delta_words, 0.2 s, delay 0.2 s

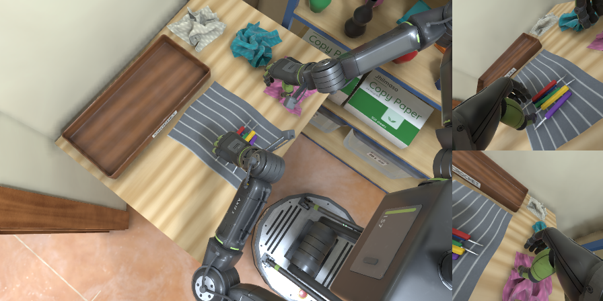R 157 839 411, -1 100 0, -69 0 72, 40, tips 15 19 124, 21 74 126, 4 74 125, -12 75 122, -28 77 109. L 32 864 222, -1 100 0, 69 0 -72, 32, tips 15 -23 125, 21 -70 125, 4 -70 125, -13 -71 122, -28 -72 109. Base. Camera 933, 1 97 25, 100 -1 0

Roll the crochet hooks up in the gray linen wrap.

R right 0 open 1t500500500i500499500m500500500r500500500l500499500 L right 13 up 1 near 58 cw 7 open 4t500502500i500498500m500498500r500498500l501498500 B500500500
